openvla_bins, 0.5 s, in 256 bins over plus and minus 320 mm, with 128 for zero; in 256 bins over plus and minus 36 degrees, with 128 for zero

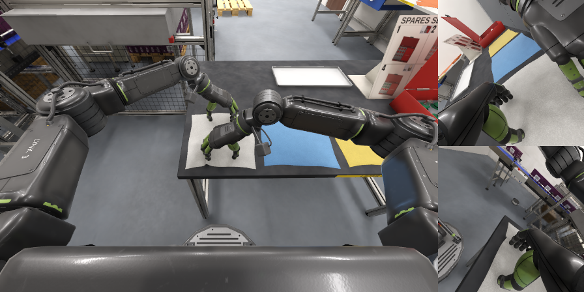R 8 34 522, 0 57 82, -100 0 0, 69, tips 15 5 124, 21 89 126, 4 89 125, -13 89 122, -27 89 109. L 9 -108 620, 1 57 82, -100 1 0, 68, tips 15 -5 124, 21 -88 125, 4 -88 125, -12 -89 121, -28 -90 109. Base. Head 0 55. Camera 471, 0 -57 -82

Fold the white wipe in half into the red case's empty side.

126 128 129 128 128 128 138 128 131 128 128 126 128 128 127 128 128 126 128 128 126 128 129 128 128 128 128 128 140 128 127 128 128 130 128 128 129 128 128 129 128 128 129 128 128 128 128 128 128
